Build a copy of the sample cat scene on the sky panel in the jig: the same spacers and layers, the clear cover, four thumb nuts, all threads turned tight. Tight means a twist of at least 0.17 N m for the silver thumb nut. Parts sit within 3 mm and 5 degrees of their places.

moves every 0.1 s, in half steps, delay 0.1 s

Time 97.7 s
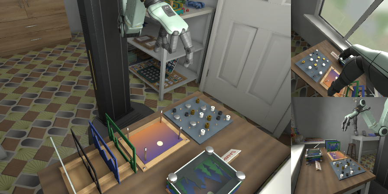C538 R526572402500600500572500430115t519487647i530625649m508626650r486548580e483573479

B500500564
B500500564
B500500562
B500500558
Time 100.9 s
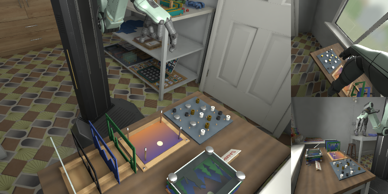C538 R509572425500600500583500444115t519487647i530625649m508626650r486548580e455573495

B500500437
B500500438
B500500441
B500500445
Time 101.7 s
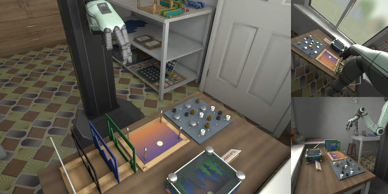C538 R473571405500600500559500420115t519487647i530625649m508626650r486548580e445573488

B500500484
R501500503 B500500493
hold
R502500501
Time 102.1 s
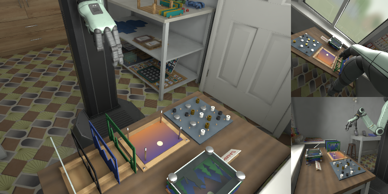C538 R468571403500600500556500417115t519487647i530625649m508626650r486548580e443573488

hold
hold
hold
R500504500
R500514500e500514500
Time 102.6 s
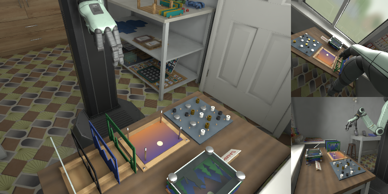C538 R468572403500600500556500417115t519487647i530625649m508626650r486548580e443573488

R500530500e501532498
R500544500e499542502
R500552500e499542508
R500548500e500542506
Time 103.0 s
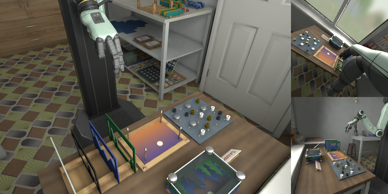C538 R468579403500600500556500417115t519487647i530625649m508626650r486548580e443579489

R500540500e500542500
R500538500e500542500
R500538500e500540500
R500530500e500538494
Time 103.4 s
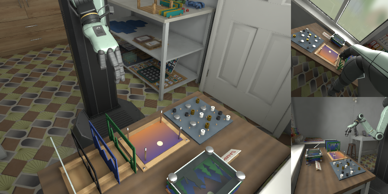C538 R468589403500600500556500417115t519487647i530625649m508626650r486548580e443588489

R500514500e502528488
hold
hold
hold
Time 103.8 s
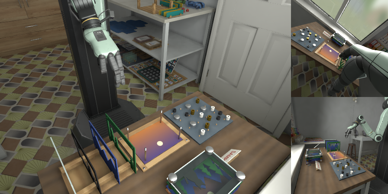C538 R468592403500600500556500417115t519487647i530625649m508626650r486548580e443594488

hold
R514502496t500501500i500497501m500499500
R528504490t500504501i500493501m500496500
R545508485t500507501i500490501m500492500
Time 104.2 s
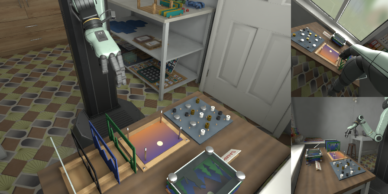C538 R470592403500600500556500417115t520488648i530623650m508625650r486548580e443594488

R559510481t500509501i500490500m500490500
R565512481t500511500i500490499m500489500
R565516481t500511500i500490500m500489500
R563518481t500511500i500490500m500489500
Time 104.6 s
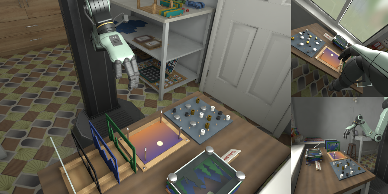C538 R483595399499600500556501417091t520500649i530609650m508613650r486548580e446593485

R563520481t500510500i500490500m500489500
R563524481t500511500i500489500m500490500
R563524481499498497500t500510500i500489500m500490500
R561524480t500510500i500489500m500489500
